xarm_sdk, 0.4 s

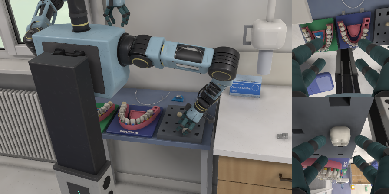R 261 -309 59, -8 55 -83, -99 -14 0, 40, tips 19 -28 131, 19 28 131, -19 28 131, -19 -29 131. L 432 60 480, 0 0 -100, 0 -100 0, 50, tips 19 33 131, 19 -33 131, -19 -33 131, -19 33 131. Base. Camera -851 -679 913, 78 38 -50, 40 -91 -8
right.set_servo_cartesian([260.9, -308.5, 59.2, 179.9, 34.0, -82.3])
right.set_gripper_position(307)
right.move_thumb(18.7, -28.1, 131.0)
right.move_index(18.6, 28.5, 130.9)
right.move_middle(-18.6, 28.4, 130.9)
right.move_ring(-18.6, -28.9, 131.0)
left.set_servo_cartesian([431.8, 60.4, 480.3, -179.9, 0.1, 0.1])
left.set_gripper_position(378)
left.move_thumb(18.6, 33.2, 130.7)
left.move_index(18.6, -32.7, 130.9)
left.move_middle(-18.6, -32.7, 130.9)
left.move_ring(-18.6, 32.9, 130.9)
base.move(0.0, 0.0, 0.0)

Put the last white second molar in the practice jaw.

right.set_servo_cartesian([261.2, -308.6, 52.8, 180.1, 33.7, -82.1])
right.set_gripper_position(200)
right.move_thumb(18.7, -20.3, 131.0)
right.move_index(18.6, 20.8, 130.9)
right.move_middle(-18.6, 20.7, 131.0)
right.move_ring(-18.6, -21.3, 131.0)
left.set_servo_cartesian([431.5, 60.4, 480.4, -179.9, 0.1, 0.0])
left.set_gripper_position(382)
left.move_thumb(18.6, 33.4, 130.7)
left.move_index(18.6, -33.2, 131.0)
left.move_middle(-18.6, -33.2, 131.0)
left.move_ring(-18.6, 33.3, 131.0)
